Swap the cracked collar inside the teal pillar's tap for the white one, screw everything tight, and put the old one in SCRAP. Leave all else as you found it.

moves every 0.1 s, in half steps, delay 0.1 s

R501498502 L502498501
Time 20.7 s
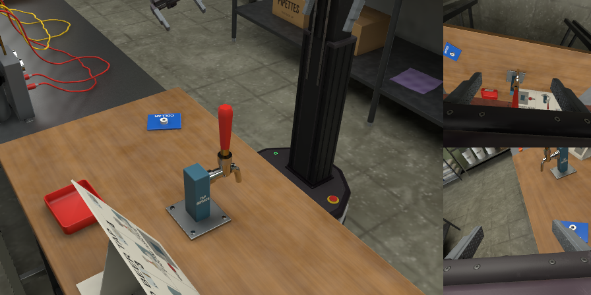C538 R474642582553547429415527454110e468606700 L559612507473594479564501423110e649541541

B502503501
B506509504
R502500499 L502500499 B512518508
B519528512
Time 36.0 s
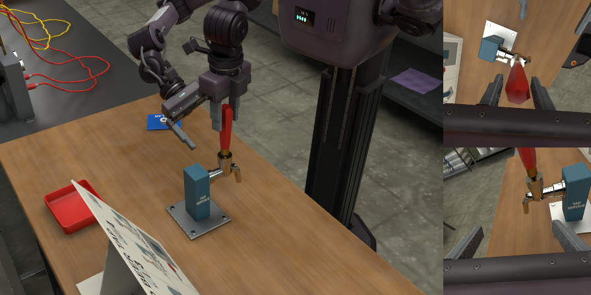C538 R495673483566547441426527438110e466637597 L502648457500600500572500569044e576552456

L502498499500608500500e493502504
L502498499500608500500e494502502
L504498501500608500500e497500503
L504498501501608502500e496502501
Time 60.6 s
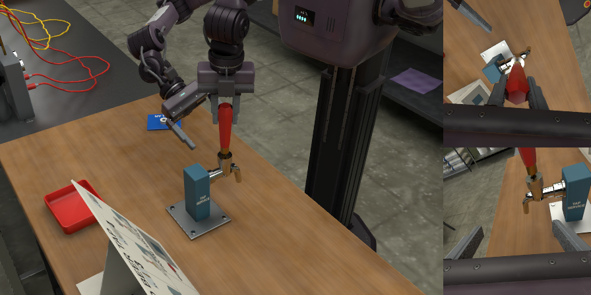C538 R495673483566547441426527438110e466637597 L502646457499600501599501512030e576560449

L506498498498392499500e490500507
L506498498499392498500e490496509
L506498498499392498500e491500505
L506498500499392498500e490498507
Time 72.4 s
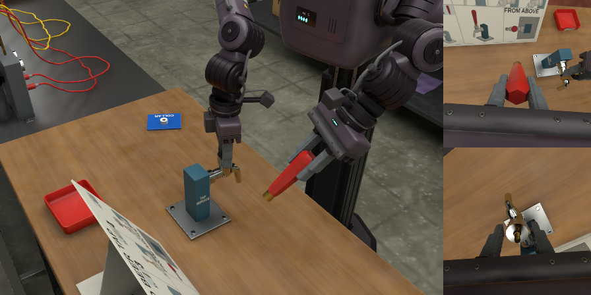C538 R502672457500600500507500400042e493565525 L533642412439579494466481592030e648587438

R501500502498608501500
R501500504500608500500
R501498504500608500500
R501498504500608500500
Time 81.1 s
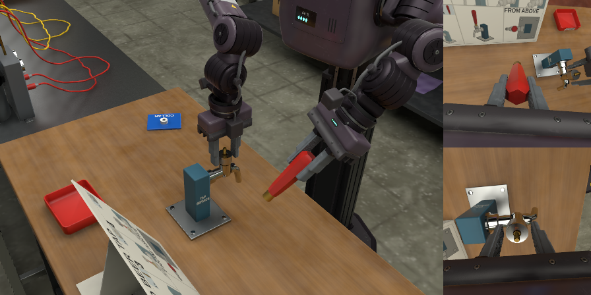C538 R502672457500600500588500547043e482580526 L533642412439579494466481592030e648587438

R501498504500586500460e503500497
R499498504500562500460
R499498504500532500500
R499500504500510500500
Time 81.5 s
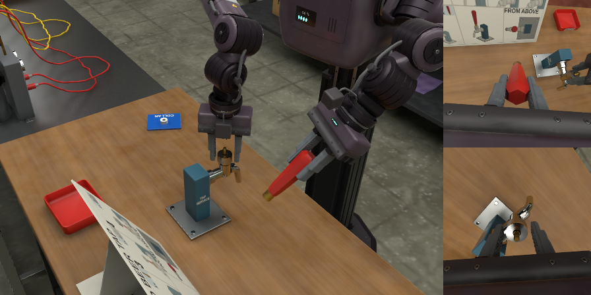C538 R502672457500600500599500484043e482579526 L533642412439579494466481592030e648587438

R501498502498502501468
hold
hold
hold
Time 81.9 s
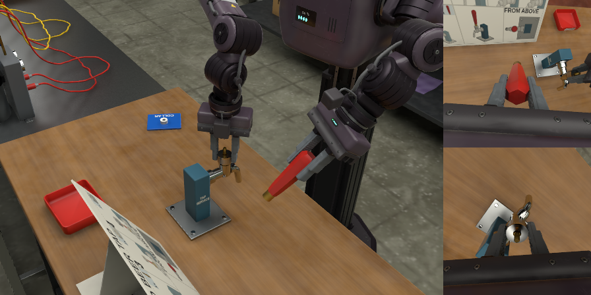C538 R502672457500600500598500479032e482580526 L533642412439579494466481592030e648587438

R501498502500464500500e511490495
R501498502500428500500
R501498502500408500500
R501498502500396500500e522470496
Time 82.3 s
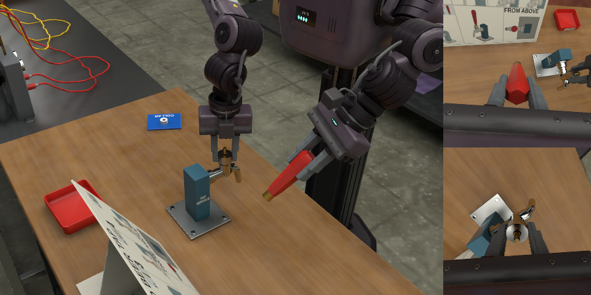C538 R502672457500600500599500515032e483578526 L533642412439579494466481592030e648587438

R501498502500392500500
R501498502500392500500
R501498504500392500500
R501498504500392500500e528472494
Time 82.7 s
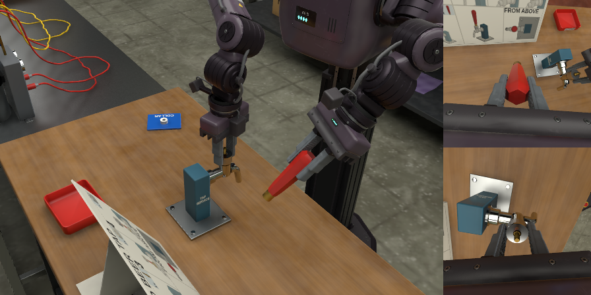C538 R502672457500600500556500583032e487571526 L533642412439579494466481592030e648587438

R501498504500392500500
R503498503500392500500e513492496
R501498504500392500500e505502496
R501498504500392500500e503504495
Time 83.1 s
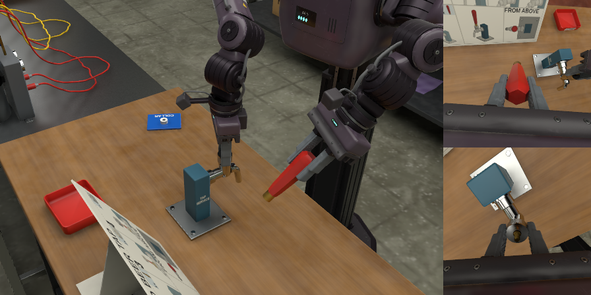C538 R502672457500600500476500597032e491566525 L533642412439579494466481592030e648587438

R501498504500392500500e501506496
R501498504500392500500e501506496
R502498506500392500500e505502495
R502498506502392499500e505502495
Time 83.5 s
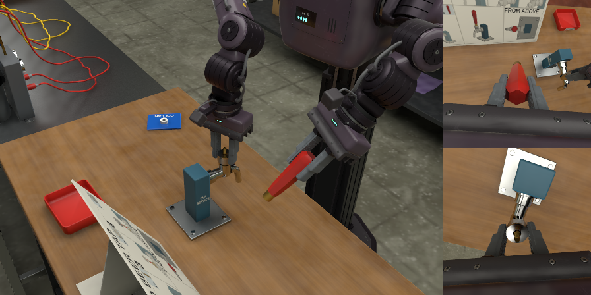C538 R502672457500600500412500547032e491566526 L533642412439579494466481592030e648587438

R502498506502390499500e505504495
R502498506500392500500e503504495
R502498506500392500500e503504495
R499498504500392500500e503506495
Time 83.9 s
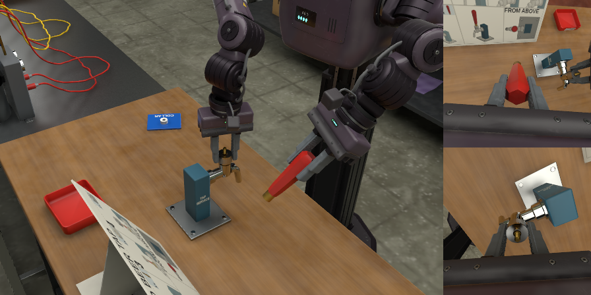C538 R502672457500600500406500466032e491566526 L533642412439579494466481592030e648587438

R499498504500392500500e503506495
R499498504500390500500e505502495
R499498504500392500500e505502495
R499498504500394500500e501506496
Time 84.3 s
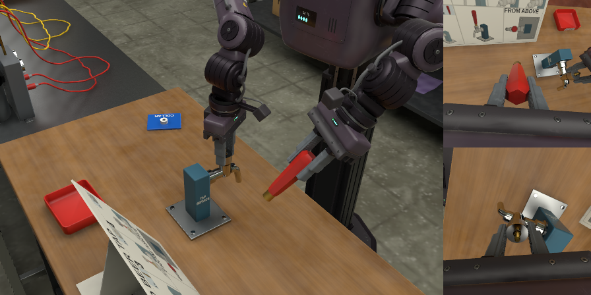C538 R502672457500600500463500407032e492566526 L533642412439579494466481592030e648587438

R499498504500402500500
R499498504500418500511
R499498504500452500500
hold
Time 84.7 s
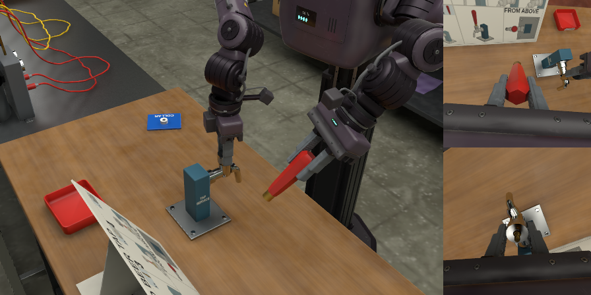C538 R502672457500600500529500404032e493564526 L533642412439579494466481592030e648587438

hold
hold
hold
hold
R501500502500546500500
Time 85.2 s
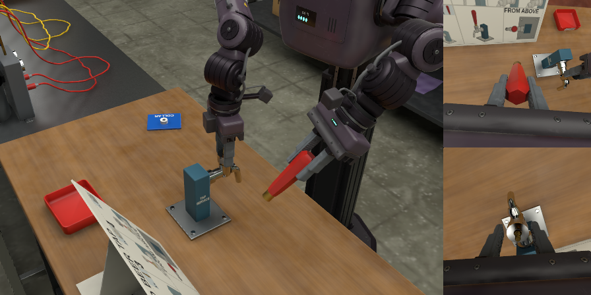C538 R502672457500600500531500405043e494563526 L533642412439579494466481592030e648587438

R501500502500592500500
R499498502500608500500
R499498504500608500500
R501498504500608500500
